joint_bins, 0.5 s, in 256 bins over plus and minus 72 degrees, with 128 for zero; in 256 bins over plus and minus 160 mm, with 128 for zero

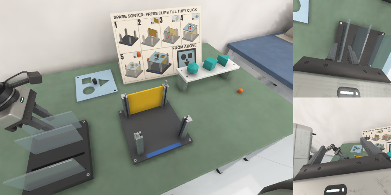R joints 42 73 54 139 -60 81 49, 211 -233 523, 76 64 -7, 61 -75 -25, 110. L joints 61 61 -64 112 -92 82 -37, 409 214 93, 3 -29 -96, -99 -11 1, 30. Torso joints 388. Base. Head -14 48. Camera 117 -19 459, 65 -16 -74, -24 -97 0

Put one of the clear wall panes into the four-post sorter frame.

128 128 128 128 128 128 128 255 128 128 128 128 128 128 128 1 128 128 128 128 128 128
